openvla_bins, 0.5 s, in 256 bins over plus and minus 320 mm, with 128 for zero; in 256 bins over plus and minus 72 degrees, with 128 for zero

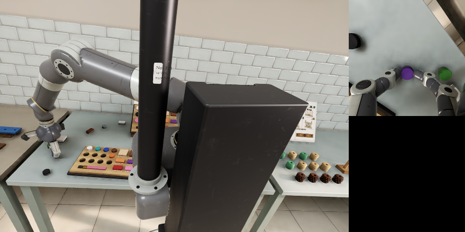R -613 184 904, -15 85 51, -70 -45 55, 24, tips 0 -24 177, 30 124 157, 0 24 179, -30 124 157. Base. Camera 689, 11 -87 -48

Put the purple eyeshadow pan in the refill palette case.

132 123 125 128 128 128 16 128 128 128 128 123 131 128 128 127 128 124 131 128 128 128
